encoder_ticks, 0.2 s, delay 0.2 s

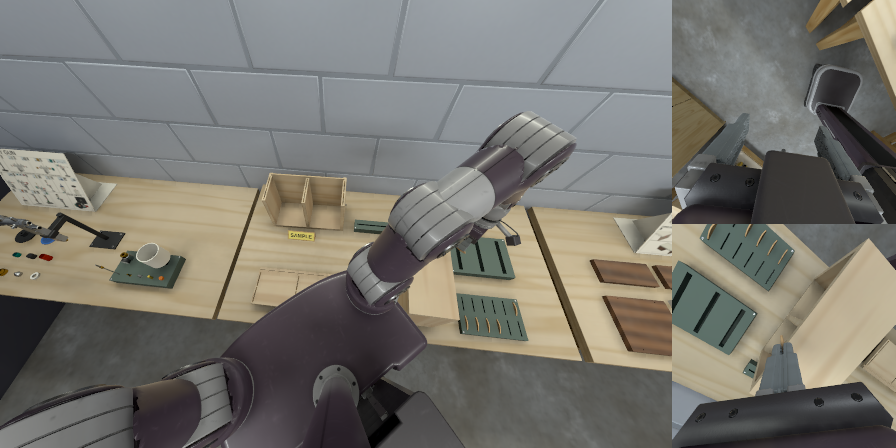R joints 93 22 34 92 -13 38 -88, 10 -547 1075, -14 11 -98, -10 99 12, 2. L joints 81 8 36 118 0 18 -81, 103 462 1080, 0 0 -100, 1 -100 0, 94. Torso joints 879. Base. Head -34 60. Camera -6 -38 1738, 41 -28 -87, -57 -82 0
3103,2300,2440,3094,1894,2481,1047,2,2970,2144,2454,3386,2052,2254,1127,94,879,0,0,2048,1656,2732

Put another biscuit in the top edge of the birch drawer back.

2920,2177,2458,3225,1995,2426,887,0,2970,2144,2454,3386,2052,2255,1126,94,879,0,0,2048,1656,2732
